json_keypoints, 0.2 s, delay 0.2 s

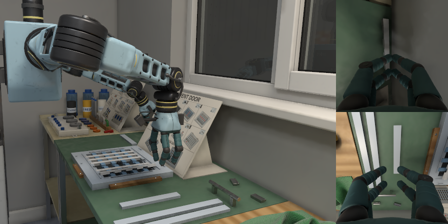R 347 -374 135, 0 0 -100, 1 100 0, 21, tips 19 -19 131, 19 19 131, -19 19 131, -19 -19 131. L 648 307 70, 57 2 -82, 82 -1 57, 0, tips 19 7 131, 19 -6 131, -19 -6 131, -19 6 131. Base. Camera -47 -1134 421, 46 87 -18, 89 -46 3
{"right": {"points": [346.8, -373.6, 255.4, 346.4, -394.5, 135.4, 346.7, -353.1, 135.3], "thumb": [18.6, -18.9, 131.2], "index": [18.6, 18.7, 131.0], "middle": [-18.6, 19.2, 131.4], "ring": [-18.6, -18.9, 130.7]}, "left": {"points": [578.9, 305.4, 168.6, 655.9, 307.3, 75.9, 639.5, 307.5, 64.5], "thumb": [18.6, 6.6, 131.0], "index": [18.6, -6.3, 130.8], "middle": [-18.6, -6.4, 130.8], "ring": [-18.6, 6.4, 130.9]}, "base": [0.0, 0.0, 0.000]}

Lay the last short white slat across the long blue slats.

{"right": {"points": [347.4, -373.6, 255.1, 346.9, -394.6, 135.1, 347.2, -353.1, 135.1], "index": [18.6, 18.9, 130.8], "middle": [-18.6, 18.8, 131.1], "ring": [-18.6, -18.7, 130.5]}, "left": {"points": [606.7, 306.1, 131.8, 683.3, 306.5, 38.9, 666.9, 306.5, 27.5], "thumb": [18.6, 3.8, 130.0], "index": [18.6, -2.1, 128.9], "middle": [-18.6, -2.4, 129.0], "ring": [-18.6, 2.2, 129.0]}, "base": [0.0, 0.1, 0.000]}
